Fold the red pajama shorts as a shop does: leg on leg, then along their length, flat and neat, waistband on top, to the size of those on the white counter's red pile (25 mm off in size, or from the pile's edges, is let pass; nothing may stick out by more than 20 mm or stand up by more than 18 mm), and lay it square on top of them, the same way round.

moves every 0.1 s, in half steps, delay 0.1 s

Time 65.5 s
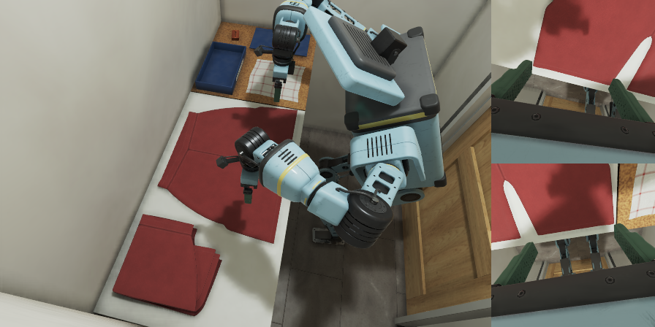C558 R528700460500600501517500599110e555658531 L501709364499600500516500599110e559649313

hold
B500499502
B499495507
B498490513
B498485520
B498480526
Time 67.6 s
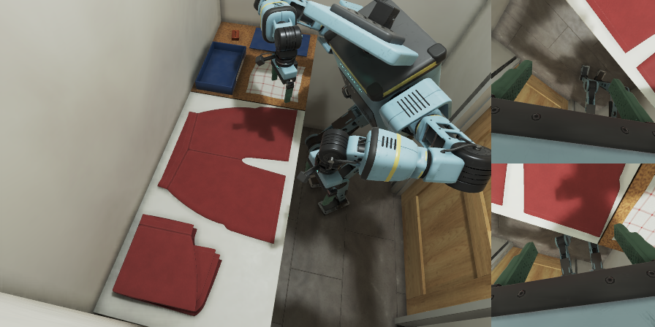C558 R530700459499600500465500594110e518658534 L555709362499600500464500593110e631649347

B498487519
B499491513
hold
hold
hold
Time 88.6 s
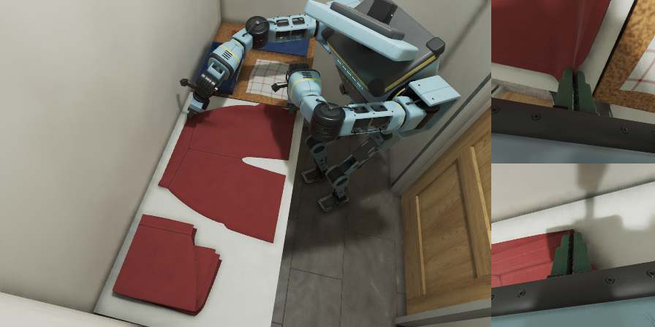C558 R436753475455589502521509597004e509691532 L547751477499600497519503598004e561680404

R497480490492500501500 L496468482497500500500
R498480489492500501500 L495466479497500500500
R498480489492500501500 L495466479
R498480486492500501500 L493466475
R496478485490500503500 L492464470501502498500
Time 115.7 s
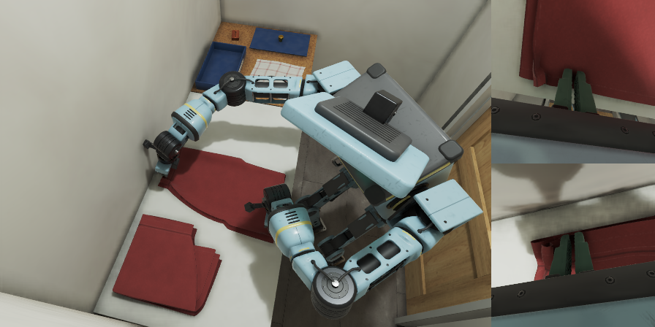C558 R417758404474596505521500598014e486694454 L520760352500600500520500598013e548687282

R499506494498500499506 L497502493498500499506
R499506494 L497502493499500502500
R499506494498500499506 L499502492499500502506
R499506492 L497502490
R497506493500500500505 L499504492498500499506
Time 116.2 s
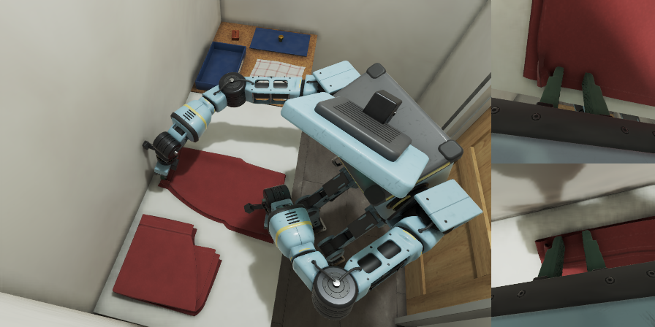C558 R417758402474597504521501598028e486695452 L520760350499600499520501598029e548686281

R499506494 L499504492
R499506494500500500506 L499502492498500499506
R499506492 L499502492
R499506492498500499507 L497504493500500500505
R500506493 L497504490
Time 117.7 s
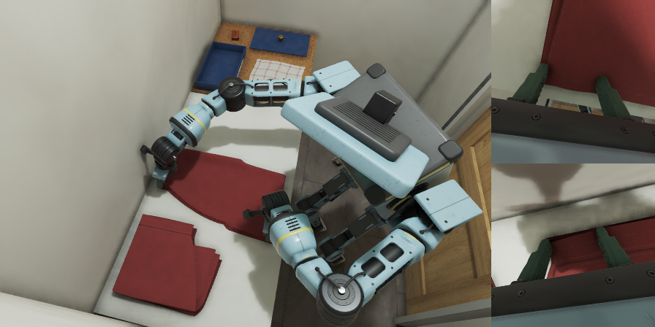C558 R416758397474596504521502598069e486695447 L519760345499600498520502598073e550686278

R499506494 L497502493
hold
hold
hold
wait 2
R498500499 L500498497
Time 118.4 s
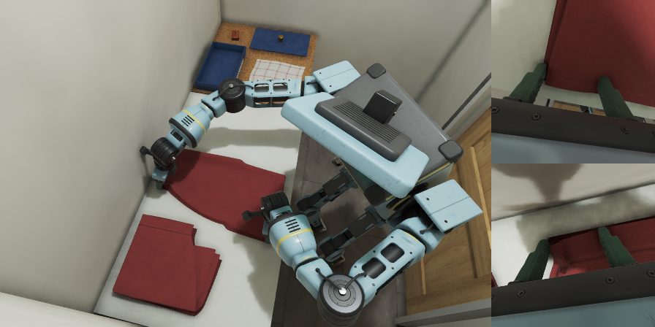C558 R416758397474597504521502598070e486695447 L518760344500600498520502598074e551686277

R500494497 L500494497
R501490498 L500490500
R503486500500500500500 L500488500
R504484501 L500488500
R506482499 L500486500
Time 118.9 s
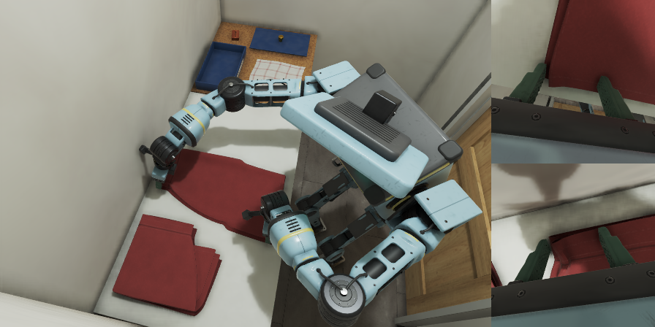C558 R416755396474597504521502598070e486694447 L518757343500600498520502598074e551685277

R506482499 L500486500
R508480499 L500486500
R511482498500504500500 L500486500
R514482498500510500497 L500488500500502500500
R520480500500516500500 L500490500502506501500
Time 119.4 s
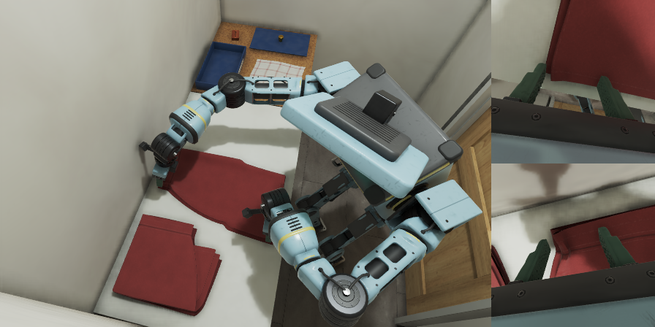C558 R419750396474597505525502597069e486691449 L518753344500600498521502598074e551683277

R529478501498522499496 L500490500502510501497
R538478503498524499500 L500490500500516503500
R548478502497524500500 L500492500500522503500e502486501
R556476504499524502500 L500492500500524503497e502486501
R564476504500526500496 L500490500500526503494e504496495
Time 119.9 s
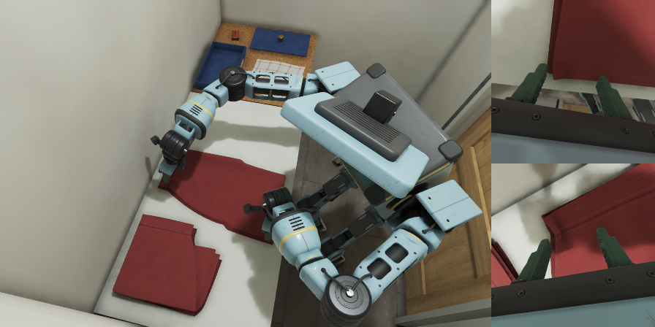C558 R431744397475596509545504589065e487687456 L518751344497600499537502593068e552680276

R572478506500526497500e506486529 L500492497500526503500e505500494
R577476506498526499500e507482527 L500492497500526503500e504496495
R581478504498528499500 L498492499500528503500
R582484506500528497496 L500496500500528503495
R582486503498528499500 L501494498500526503500
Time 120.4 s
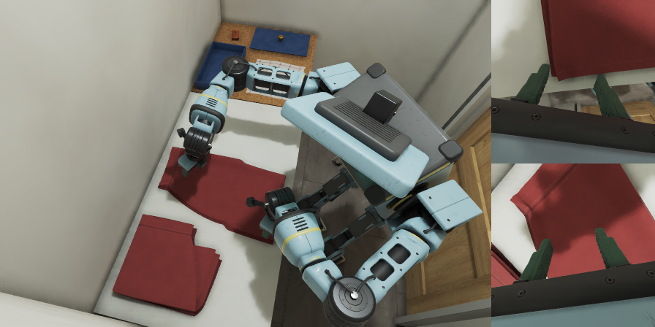C558 R452738398478597514566505575057e488684463 L518749343494600500559503580060e554680274

R582488503498528499500 L501494498500526503497
R579492500498528499500 L498496499500528503500
R574496500498528499495 L498498499500528503500
R571500497500528500500e499494492 L500498500500528503500
R571502497500528500500e498492489 L500500500500528503495
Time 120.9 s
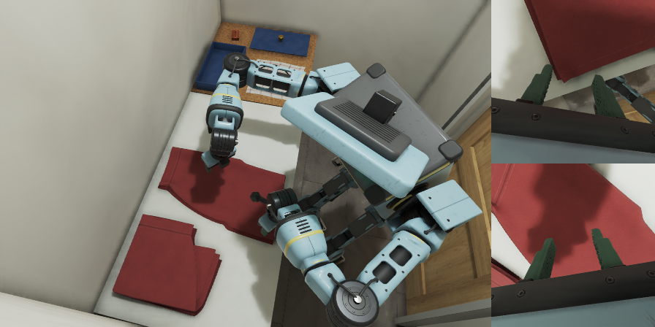C558 R473736398481597518584506554052e489683465 L518747343492600502579505562057e555680273

R570504496500528500500 L500500500500528503500
R568506498500528500497 L502500501502530501500
R567506497500528500500 L502500501503530502500
R565508495500526500500 L503500500503530502496
R564510494500526500500e496482475 L503500500503530502500e506496495
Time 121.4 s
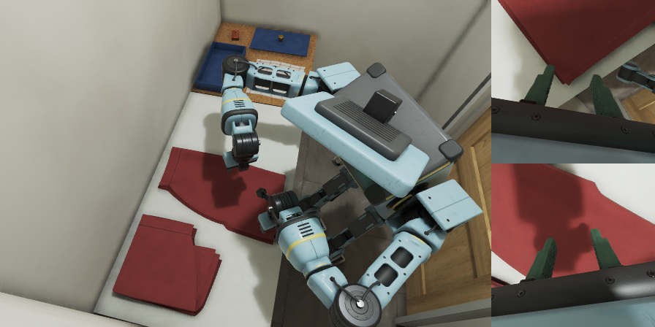C558 R492738397485597522595507531049e488683461 L519747343491599507593506537048e557681271

R565512495500526500496e496472478 L502502501502528501500
R564512497499526502500 L503502500500528503500
R561512495499524502500 L502502501502526504496
R559516493500524500500 L502502501503526502500
R556516494500522500497 L502502501502524501500
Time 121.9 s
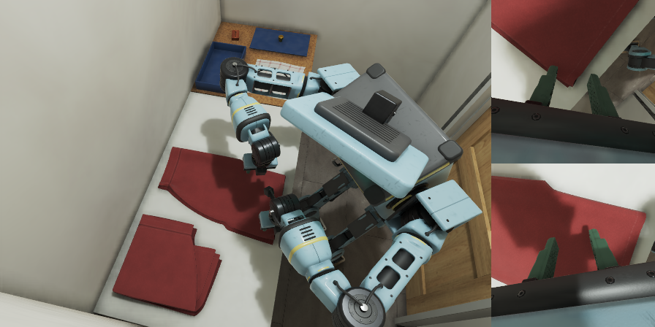C558 R509741396489596524599509508045e487681454 L519748343491599511599508512044e558682269

R555516496500522500500 L503502500502524501500
R551516498500520500500 L504502501502522501497
R548516495500518500500 L504502501502522501500
R546516494500518500497 L502504501502520501500
R544518495500516500500 L502504501502518501500
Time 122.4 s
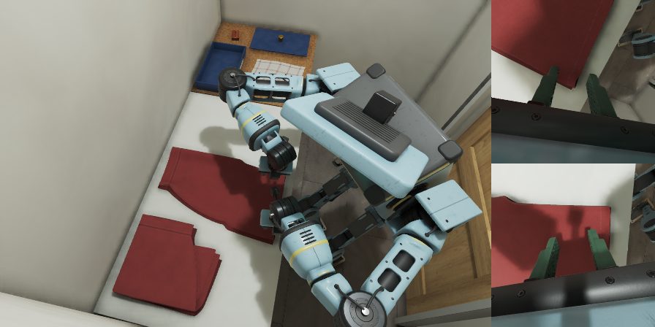C558 R523746395493596525599510489039e486684445 L520749343492599514599509490041e559683268

R538516495500514500500 L502504501502516501500
R535514496499514502500 L503502502500514503500
R530512497499512502500 L502502501500512503497
R517508497500506500500 L502502501500508500500
hold
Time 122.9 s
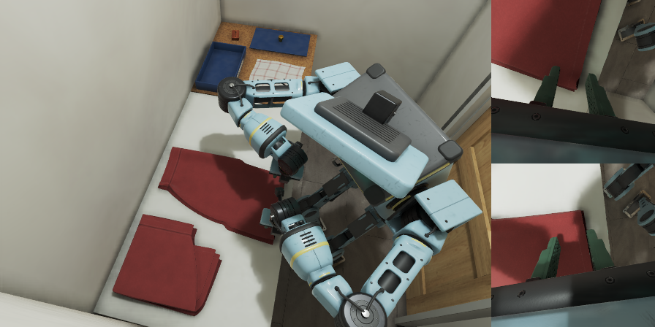C558 R531749393495597526597511478039e485687438 L521749344493599516597511478038e559684267

R500500500 L500500500
hold
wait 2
R500506500e500498500 L499506504
R499512502e501500498 L500512510
R499516502 L501516513
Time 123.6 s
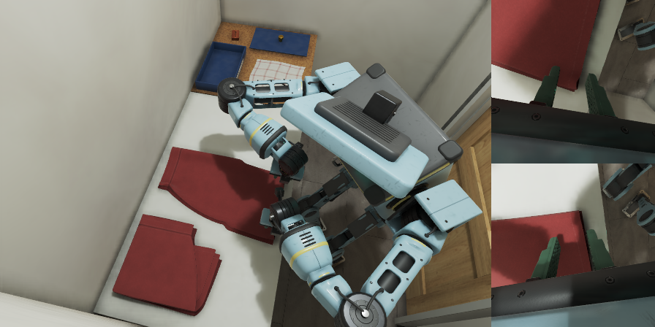C558 R532750393495597526597510478039e486687438 L520750344493599516597510478038e559685268

R499518502 L499518514
R499518502 L499518514
R499520502 L501520513
R499518502 L499520509e494504505
R497516500 L498518506
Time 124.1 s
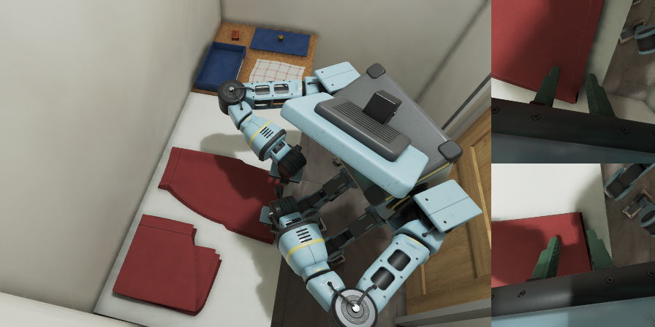C558 R531755394495596526597510478039e485691439 L521755348493599516597510478038e556688271

R500516500 L500516503
R500514500 L502514501
R500512500 L500512500
R500510500 L500510500
R500508500500500500497 L500506500
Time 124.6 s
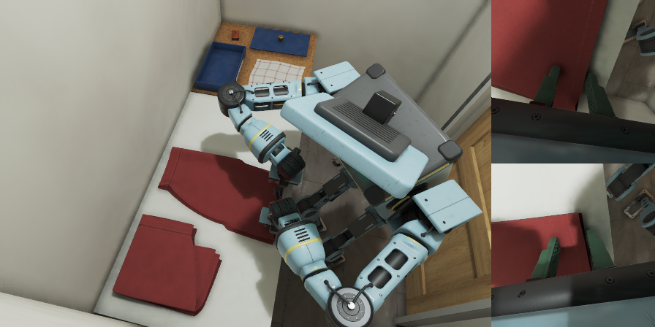C558 R531759394495597526597510478039e486693438 L520759348493599516597510478038e555690271

R500504500500500500509 L500504500
hold
R500504500
R500504500
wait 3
L500502500
R500504500500500500496 L500504500502500501496
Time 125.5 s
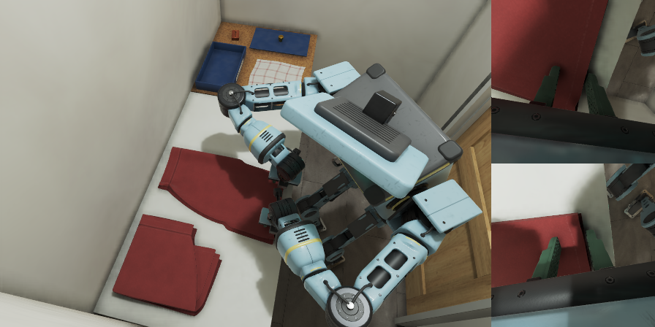C558 R531760394495597526597510478038e486693439 L520760349493599515597510478038e555690271

R497504500 L497504500
R496504502500500503490 L494504501502500501494
R494504501 L492504501500500503500
R494504501502500501497 L494504501500500503494
R493504503502502501500 L493504503
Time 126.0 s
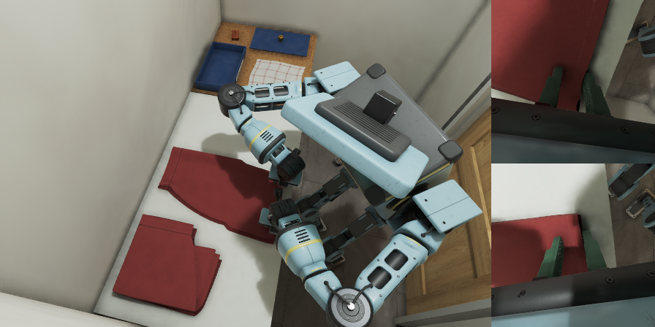C558 R530760394494596526597512478026e486693438 L520760349492598516597512478025e556690271

R493504503500500503494 L494504501500500503495
R493504503500500503500 L493504503
R496504502502500501496 L494504501502500501495
R496504502502500501500 L494504501
R496504502502500501494 L496504499499500502494
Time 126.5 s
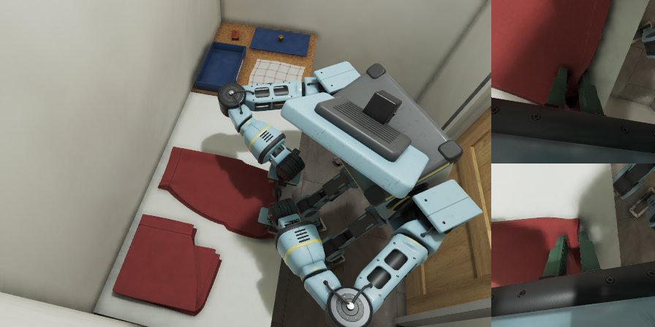C558 R529760394492596527597514478018e485693438 L519760349490598517597514478017e556690271

R495504504 L493504500499500502500
R495506504500500500495 L494506501500500503496
R496506502500500503500 L496506499
R496506502 L497506498
R496506502500500500494 L496506499500498500497
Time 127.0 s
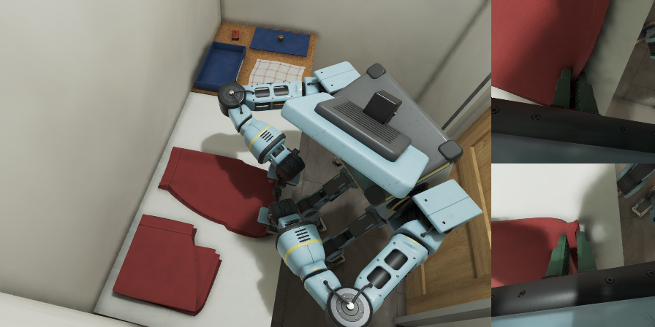C558 R528759394490596527596516478012e486692438 L518760349488598517596516478009e555690271

hold
L498506499
hold
hold
L498506499498500499490
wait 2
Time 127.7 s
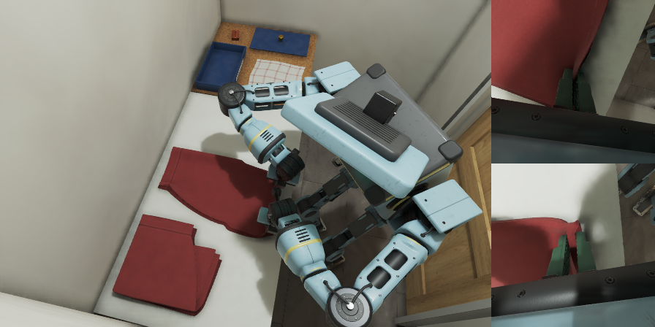C558 R528759394490596526596516478012e485692439 L517760350488598517596516478005e555690271

L500506497
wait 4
R498500503 L498500499
R496494505 L497494498
R495490504502500501500 L496490499500500500500
R493484503 L493484500
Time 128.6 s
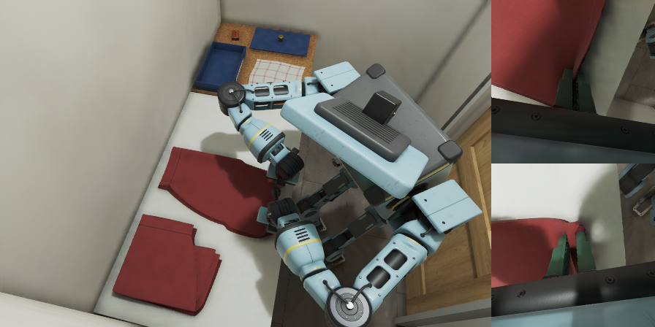C558 R527758395490596527596516478011e485691439 L517759350488598517596516478004e555690271

R494480501 L493480500
R493480503 L492478501
R490478503 L492478501500500503500
R490476503502500501500e500476507 L489476502
R489474502 L489474502
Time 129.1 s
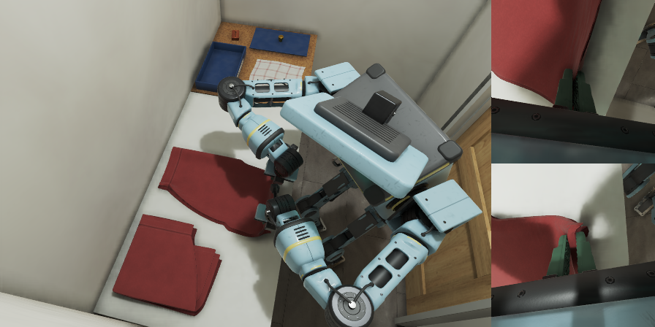C558 R525752395490596527596517478011e485687441 L514753350487598517596517478004e555687272

R488474503 L486474502
R485472504 L486472502
R484470505 L485470504e495480506
R482468504 L482470504498500499500e494478508
R479470505500500497500 L480470503500500497500e491478516
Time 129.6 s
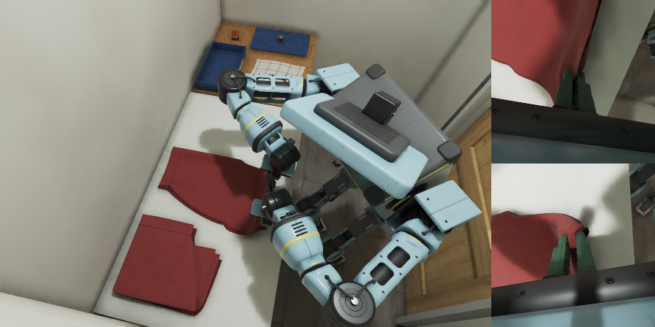C558 R521744396489596527596517478011e486682446 L510745351487598517596517478004e554682274

R478468504 L478468504500500497500e491480516
R478470506500500497500 L476470505
R475472507 L474470506498500499500
R474472506500500497500 L474472506
R474476506500500497500 L474476506500500497500
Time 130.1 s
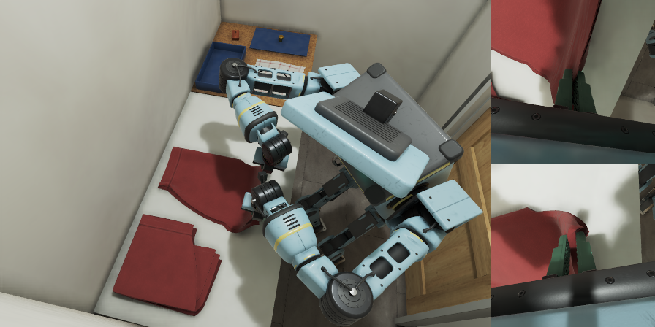C558 R514736398492596527597514478011e487677453 L504736352489598517596515478004e551678278

R474478506500500497500 L475478504499500494500
R474478506500500497500 L474480506
R474480506498500496500 L474480506498500496500
R474484506499500494500e508482520 L474482506
R475486507e509470514 L475484504500500497500
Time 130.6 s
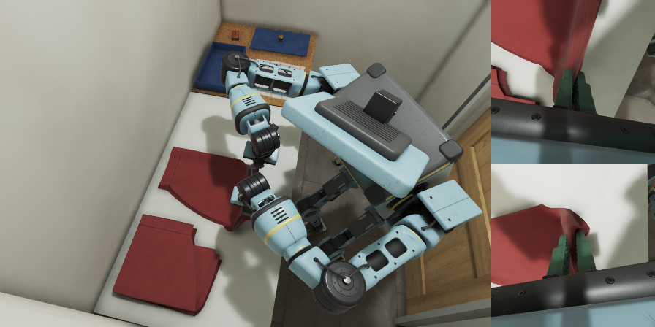C558 R507730399496597526597510478011e488674459 L496731354493598516597510478004e547676284

R476486505500500497500e508476516 L478488504500500497500
R478488504e505492511 L479488505498500496500
R479492505500500497500 L479492505
R484494505 L482492504500500497500
R492496501 L492496501
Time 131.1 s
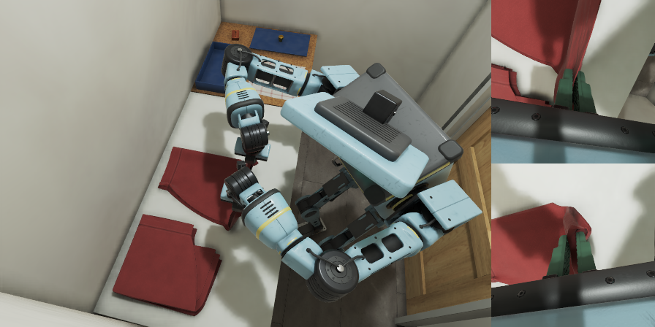C558 R501727401499597525597507478011e490672463 L491728355496599515597507478004e545676289

R497498500500500500500
hold
R500500500
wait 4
R501500498
R502500497 L501500496 B501499498
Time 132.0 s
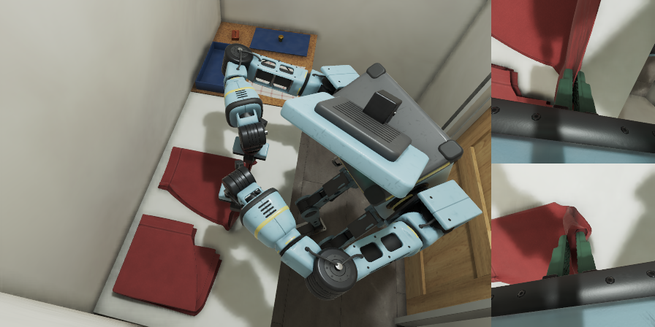C558 R501727401499597525597507478011e490672462 L490728355497599515597507478004e544676290

R503500492500498500500 L505500489500498500500 B501498496
R505500486 L509500487500496500500 B502498494
R507500483500496500500 L513500482 B503497492
R511500478500496500500 L518500476500496500500 B504495489
R512500477500496500500 L520500472500494500500e518490471 B505494487
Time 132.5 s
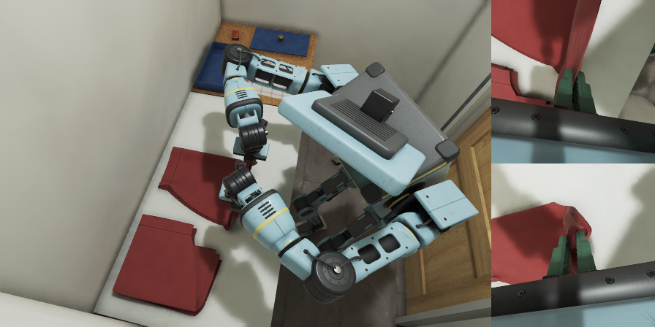C558 R501727400498597526597507478011e489672462 L491728355496599516597507478004e542676287

R512500474500494500500 L521500471498494499500 B506494486
R515500469500492500500 L525500466498494499500 B506494484
R519500464500492500500 L529500460500494500500 B507493482
R518500461500494500500 L531498458500492500500 B507492480
R519500460498492499500e497490453 L531500458498492499500 B508491479
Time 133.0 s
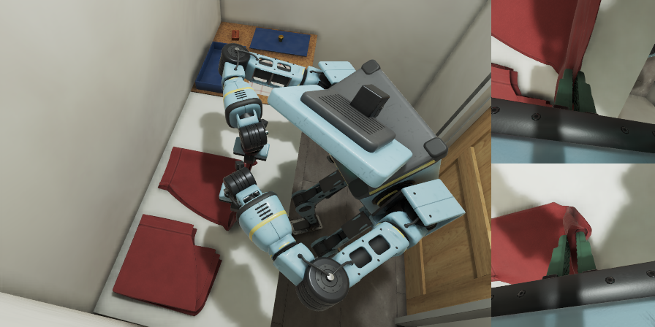C558 R501727400498597526597508478011e487671462 L491728355496599516597507478004e537675283

R522500459498492499500 L533500455498492499500 B508491478
R521500458500492500500 L535500451500492500500 B508490478
R520500455500490500500 L536500450500490500500e540494452 B509490478
R523500455500490500500 L537500453498490499500e539490457 B509490477
R522500456500492500500 L535500451498492499500 B509490476
